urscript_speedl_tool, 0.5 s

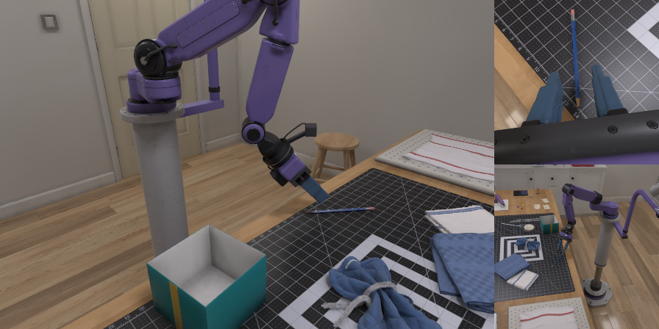R 158 370 658, 68 73 5, 16 -7 -98, 38. Camera 434, -1 41 91, 100 1 0

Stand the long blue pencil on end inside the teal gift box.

speedl(in_tool([-0.011, -0.002, 0.016, 0.00, 0.00, 0.18]), a=5)
rq_move(152)
